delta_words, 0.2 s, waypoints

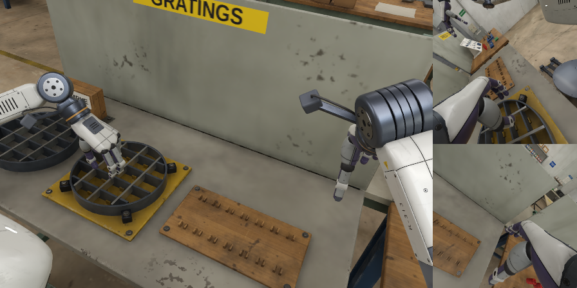R 263 398 428, 0 100 0, 45 0 89, 96, tips 15 -12 123, 21 106 124, 4 106 125, -13 107 122, -28 104 102. L -243 582 597, 5 100 -1, -89 5 44, 45, tips 15 -16 124, 24 -77 125, 6 -76 126, -10 -40 66, -21 -39 60. Camera 734, 4 63 78, 100 -7 0

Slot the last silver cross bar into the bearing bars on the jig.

done
